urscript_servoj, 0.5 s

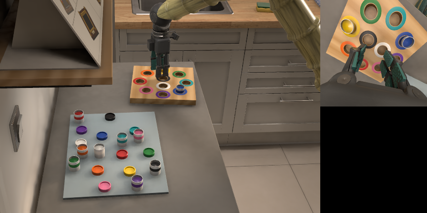R joints 147 15 -52 94 21 -56 -64, 556 -754 949, 0 -1 -100, 0 100 -1, 50. Torso joints 470. Camera 1083 715 1833, -28 -78 -56, -95 32 3
servoj([2.5591, 0.2574, -0.9154, 1.6358, 0.3715, -0.9785, -1.1181])
rq_move(142)
set_torso([0.470])

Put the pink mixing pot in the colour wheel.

servoj([2.5338, 0.0990, -0.8100, 1.7143, 0.4450, -0.9710, -1.0110])
set_torso([0.469])
